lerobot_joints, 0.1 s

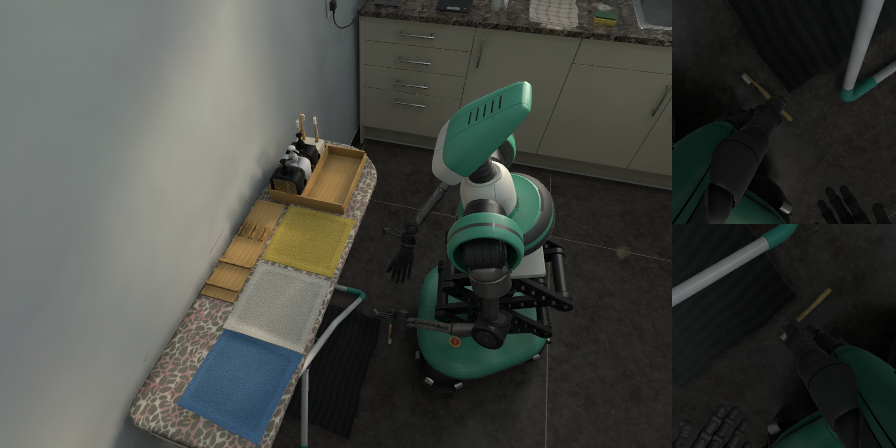R joints 25 41 -61 84 -102 28 -87, 334 -55 361, -3 97 -25, 14 -25 -96, 30, tips 56 104 74, 27 144 97, 4 153 102, -18 145 97, -40 123 85. L joints 1 15 -17 85 55 -51 78, 335 54 359, 4 -97 -25, -12 -26 96, 28, tips 55 -104 75, 27 -141 101, 5 -153 102, -17 -142 101, -40 -123 85. Torso joints 80. Base. Camera 317 958 1903, 17 -62 -76, -98 -21 -5
{"right_j1.pos": 24.6, "right_j2.pos": 40.8, "right_j3.pos": -60.9, "right_j4.pos": 84.4, "right_j5.pos": -102.5, "right_j6.pos": 27.7, "right_j7.pos": -87.5, "right_grip.pos": 31, "right_thumb_x.pos": 55.5, "right_thumb_y.pos": 103.8, "right_thumb_z.pos": 74.1, "right_index_x.pos": 27.1, "right_index_y.pos": 143.6, "right_index_z.pos": 97.2, "right_middle_x.pos": 4.4, "right_middle_y.pos": 153.2, "right_middle_z.pos": 102.3, "right_ring_x.pos": -17.8, "right_ring_y.pos": 144.7, "right_ring_z.pos": 97.4, "right_little_x.pos": -40.1, "right_little_y.pos": 122.9, "right_little_z.pos": 85.0, "left_j1.pos": 0.5, "left_j2.pos": 15.5, "left_j3.pos": -17.0, "left_j4.pos": 85.1, "left_j5.pos": 54.9, "left_j6.pos": -50.7, "left_j7.pos": 78.1, "left_grip.pos": 29, "left_thumb_x.pos": 55.5, "left_thumb_y.pos": -103.7, "left_thumb_z.pos": 74.8, "left_index_x.pos": 26.6, "left_index_y.pos": -140.5, "left_index_z.pos": 100.7, "left_middle_x.pos": 4.6, "left_middle_y.pos": -153.1, "left_middle_z.pos": 101.6, "left_ring_x.pos": -17.2, "left_ring_y.pos": -142.2, "left_ring_z.pos": 101.1, "left_little_x.pos": -39.8, "left_little_y.pos": -122.7, "left_little_z.pos": 85.4, "t1.pos": 79.5, "forward.pos": 0.0, "left.pos": 0.0, "turn_left.pos": 0.0}

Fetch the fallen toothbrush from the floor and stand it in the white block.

{"right_j1.pos": 25.2, "right_j2.pos": 43.0, "right_j3.pos": -60.0, "right_j4.pos": 88.9, "right_j5.pos": -106.0, "right_j6.pos": 27.5, "right_j7.pos": -83.8, "right_grip.pos": 31, "right_thumb_x.pos": 55.4, "right_thumb_y.pos": 103.7, "right_thumb_z.pos": 74.2, "right_index_x.pos": 26.8, "right_index_y.pos": 143.3, "right_index_z.pos": 97.7, "right_middle_x.pos": 4.4, "right_middle_y.pos": 153.2, "right_middle_z.pos": 102.2, "right_ring_x.pos": -17.8, "right_ring_y.pos": 144.7, "right_ring_z.pos": 97.4, "right_little_x.pos": -40.0, "right_little_y.pos": 122.6, "right_little_z.pos": 85.3, "left_j1.pos": 0.2, "left_j2.pos": 15.9, "left_j3.pos": -16.1, "left_j4.pos": 89.3, "left_j5.pos": 53.8, "left_j6.pos": -51.3, "left_j7.pos": 79.3, "left_grip.pos": 29, "left_thumb_x.pos": 55.2, "left_thumb_y.pos": -103.3, "left_thumb_z.pos": 75.3, "left_index_x.pos": 27.1, "left_index_y.pos": -142.9, "left_index_z.pos": 97.2, "left_middle_x.pos": 3.8, "left_middle_y.pos": -152.7, "left_middle_z.pos": 102.0, "left_ring_x.pos": -17.6, "left_ring_y.pos": -145.1, "left_ring_z.pos": 97.1, "left_little_x.pos": -39.9, "left_little_y.pos": -122.7, "left_little_z.pos": 85.3, "t1.pos": 55.3, "forward.pos": 0.0, "left.pos": 0.0, "turn_left.pos": 0.0}
